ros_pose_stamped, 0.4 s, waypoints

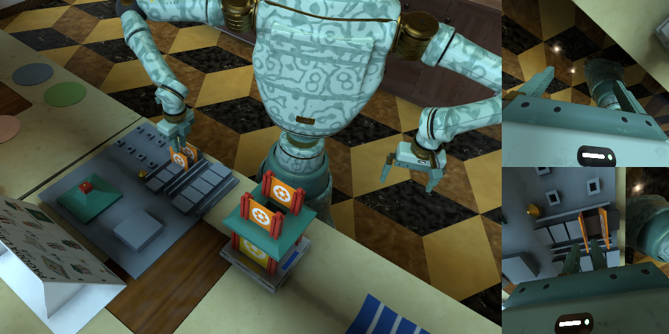R 293 -370 120, 0 0 -100, -92 40 0, 21. L 348 296 218, -1 -1 -100, 0 -100 1, 110. Base. Camera 1108 12 1009, -66 -12 -74, -23 97 5
right_pose: {position: {x: 0.2931, y: -0.3696, z: 0.1197}, orientation: {x: -0.546, y: 0.838, z: 0.002, w: 0.001}}
right_gripper: {position: 0.0207}
left_pose: {position: {x: 0.3478, y: 0.2961, z: 0.2180}, orientation: {x: 1.000, y: 0.000, z: -0.004, w: 0.004}}
left_gripper: {position: 0.1100}
base: {forward: 0.0000, left: 0.0000, turn_left: 0.000}

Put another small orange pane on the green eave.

right_pose: {position: {x: 0.2887, y: -0.3784, z: 0.1131}, orientation: {x: -0.546, y: 0.838, z: 0.001, w: 0.001}}
left_pose: {position: {x: 0.3481, y: 0.2963, z: 0.2179}, orientation: {x: 1.000, y: 0.000, z: -0.004, w: 0.004}}
